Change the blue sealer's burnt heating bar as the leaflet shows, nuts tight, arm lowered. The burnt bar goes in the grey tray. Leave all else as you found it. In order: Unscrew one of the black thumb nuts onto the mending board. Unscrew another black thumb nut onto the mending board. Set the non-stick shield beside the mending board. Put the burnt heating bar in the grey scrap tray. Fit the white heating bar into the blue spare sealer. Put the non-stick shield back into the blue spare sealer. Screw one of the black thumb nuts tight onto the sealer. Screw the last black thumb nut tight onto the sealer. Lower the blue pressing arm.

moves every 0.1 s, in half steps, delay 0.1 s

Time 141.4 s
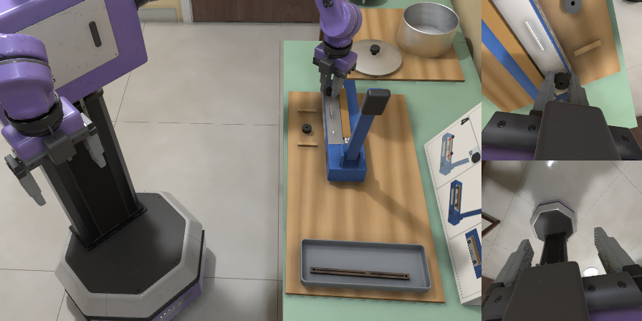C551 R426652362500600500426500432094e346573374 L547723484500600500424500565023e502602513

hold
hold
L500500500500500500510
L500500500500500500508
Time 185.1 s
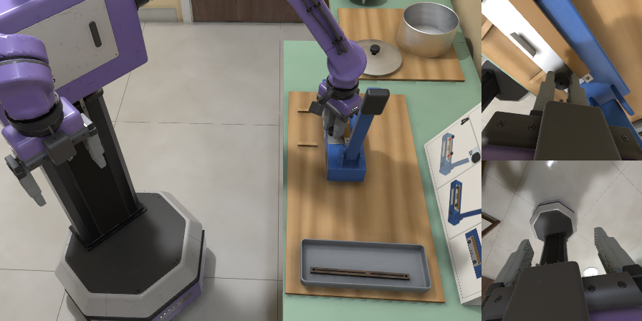C551 R426652362500600500426500432094e346573374 L545723449500600500560500420022e494601453

L500498500500522500500
L500500500500568500500
L500500500500608500500
L500500500500632500500
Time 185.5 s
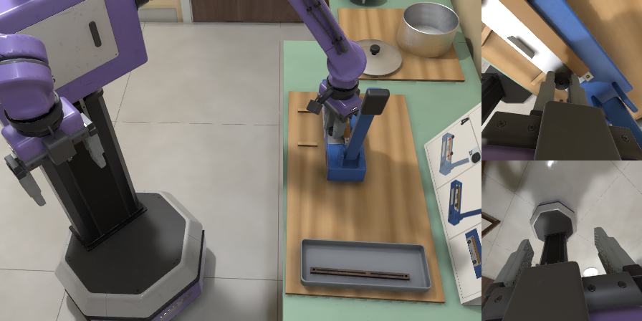C551 R426652362500600500426500432094e346573374 L545723449500600501546500411022e494601453

L500500500500642500500
L500498500499644502500
L500498500499646502500
L500498500499646502500
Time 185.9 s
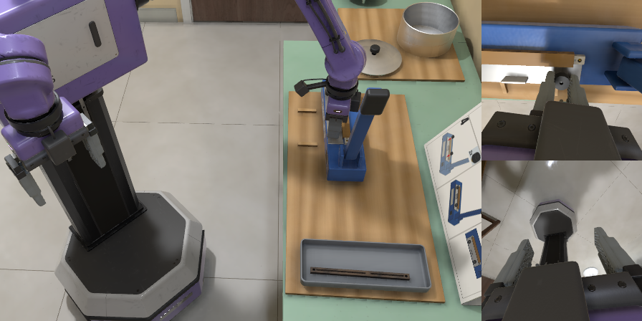C551 R426652362500600500426500432094e346573374 L545723449500600501470501405022e498599461

L500498500499646502500
L500498500497644501500
L500498500497644501500
L500498500497644501500e519506555
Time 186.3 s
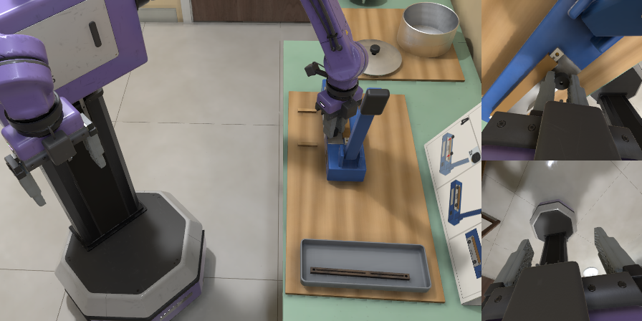C551 R426652362500600500426500432094e346573374 L545723449500600501410500457022e501599469

L500498500499646502500
L500498500500646500500
L500498500500646500500
L502498501500644500500
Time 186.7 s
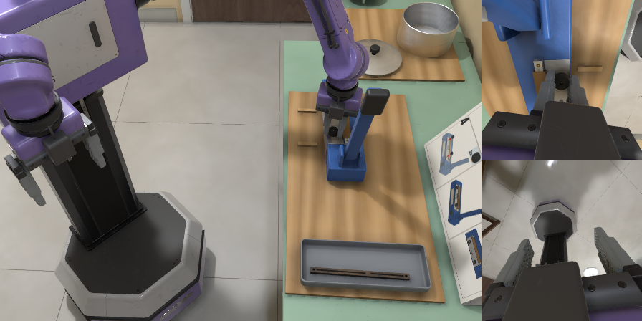C551 R426652362500600500426500432094e346573374 L545723449500600500407500536022e504600478

L502498501499644502500
L502498501499646502500
L502498501499646502500
L502498501498646499500
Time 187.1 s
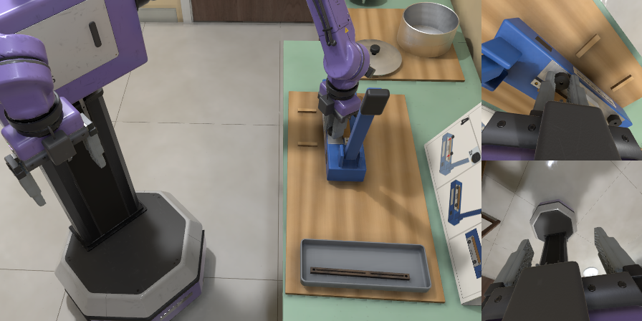C551 R426652362500600500426500432094e346573374 L545723449500600501461499592022e507603488

L500498500498648499500
L500500500498648499500
L500498500500626500500
L499500502500582500500
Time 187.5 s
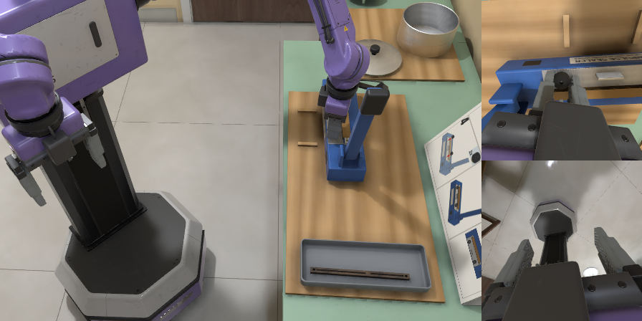C551 R426652362500600500426500432094e346573374 L545723449500600500539500592025e510609498

L499500502
hold
hold
hold
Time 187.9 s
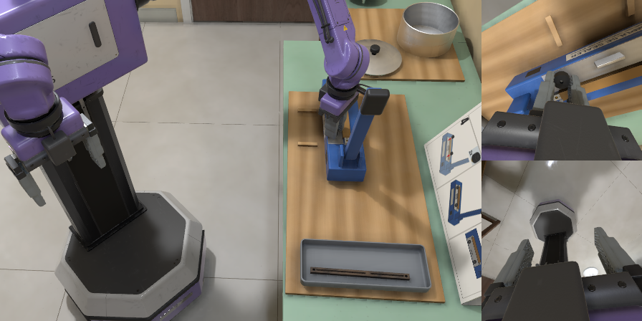C551 R426652362500600500426500432094e346573374 L545723449500600500561500579023e510611501

L499500502500500500510
L499500502500500500508
hold
hold
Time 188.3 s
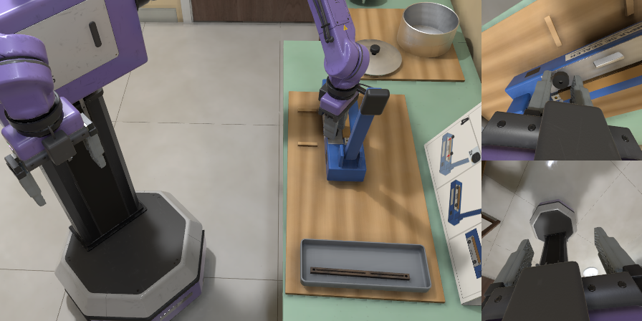C551 R426652362500600500426500432094e346573374 L545723450500600500562500579031e510612501

L498500499499492502500
L498500499499458502500
L498500499500416500500
L500500500500386500500e493470459
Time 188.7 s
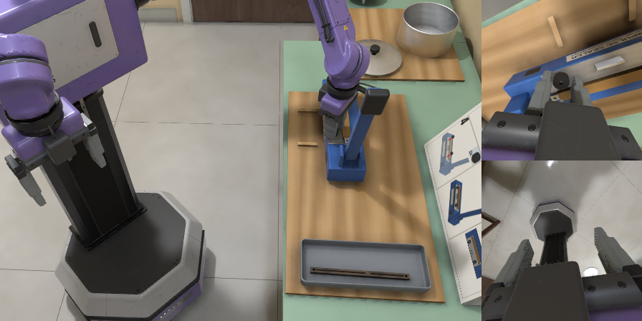C551 R426652362500600500426500432094e346573374 L545723450500600500552500585031e510611501

L500498500500370500500
L500498500500366500500
L500498500500372500469
L500500500500406500500
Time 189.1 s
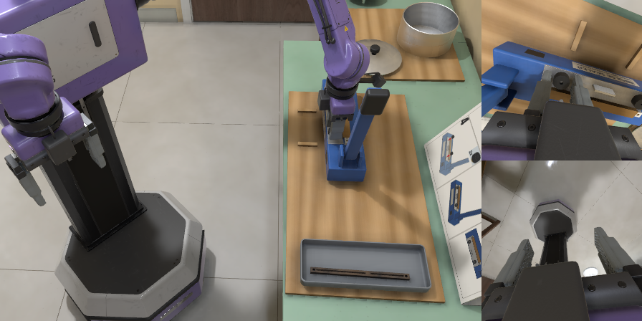C551 R426652362500600500426500432094e346573374 L545723450500600500484500599031e509606494

hold
hold
L500500500502500501500
L500500500502540501500
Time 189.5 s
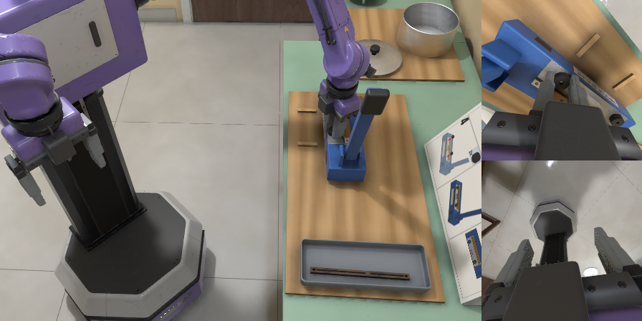C551 R426652362500600500426500432094e346573374 L545723449500600499455501589023e508603489

L500500500500582500500
L500500500500618500500
L500500500498632499500
L502500501498636499500
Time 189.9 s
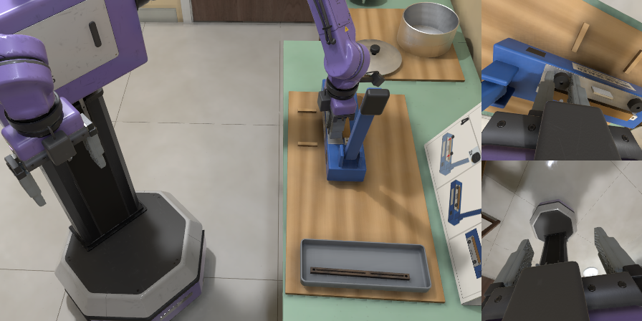C551 R426652362500600500426500432094e346573374 L545723449499600500496500600024e509606493

L502500501498628499500
L502500501501596498500
hold
L499500502500524500500
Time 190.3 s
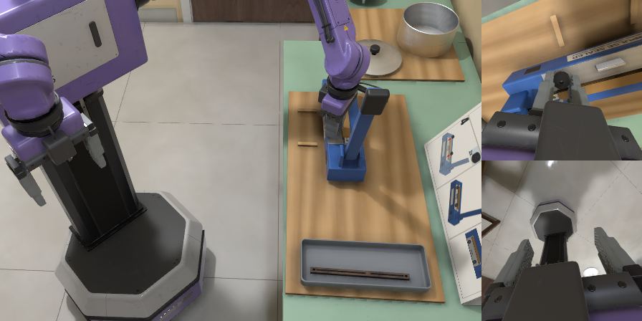C551 R426652362500600500426500432094e346573374 L545722449500600500557500582024e510611500

hold
hold
hold
hold
L499500502500500500510
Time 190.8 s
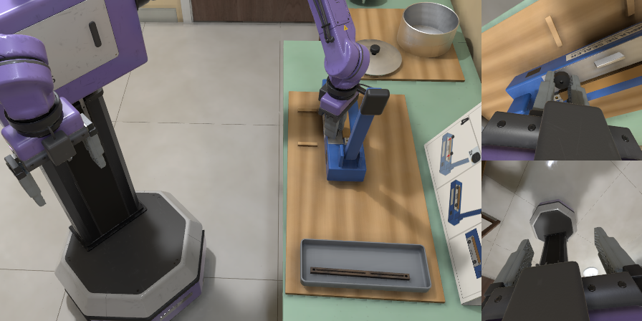C551 R426652362500600500426500432094e346573374 L545722449500600500562500579023e510612501

L499500502500500500508
hold
hold
L498500499500472500500e499498496
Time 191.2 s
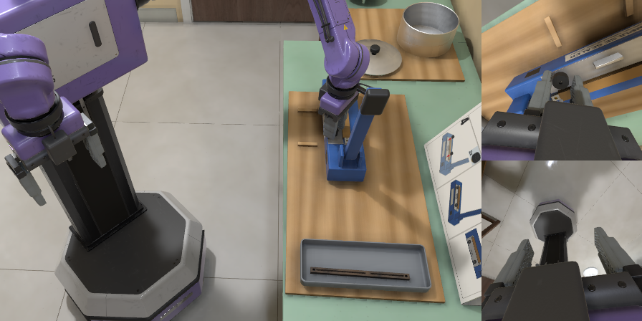C551 R426652362500600500426500432094e346573374 L545723450500600500562500579031e510612501

L498500499500426500500
L500500500500382500500
L500500500500354500500
L501498498500344500500
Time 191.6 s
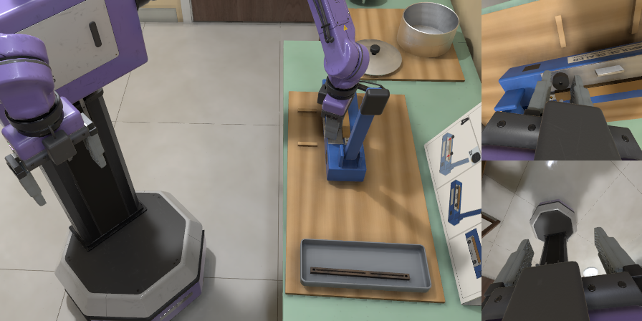C551 R426652362500600500426500432094e346573374 L545723450500600500535500594031e510610499

L501498498500342500500
L500498500500340500500
L502500501500340500500
L502500501502340501500
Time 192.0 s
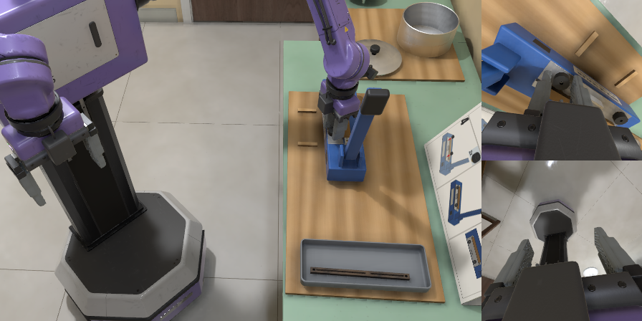C551 R426652362500600500426500432094e346573374 L545723449500600499450500587031e507603488

L500500500502342501500
L500500500502342501500
L500498500500342500500
L500498500500342500500
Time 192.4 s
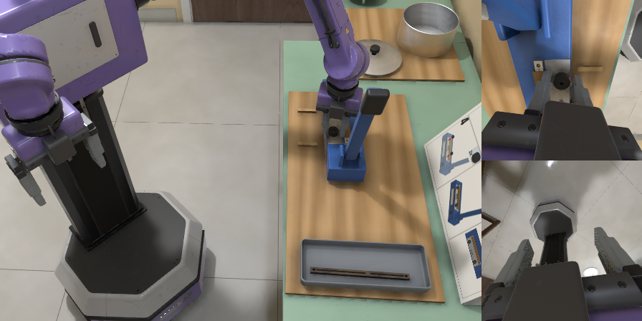C551 R426652362500600500426500432094e346573374 L545723449500600500403500526031e504600477

L500500500500342500500
L500500500500342500500
L500500500500340500500
L500500500500340500500
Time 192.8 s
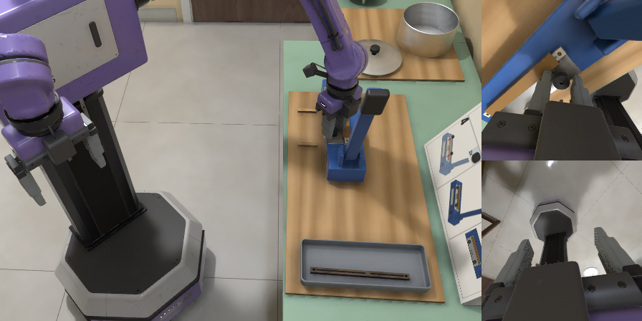C551 R426652362500600500426500432094e346573374 L545723449500600500426500433031e500599467

L500500500500342500500
L500500500500342500500
L500500500500342500500
L500498500500342500500
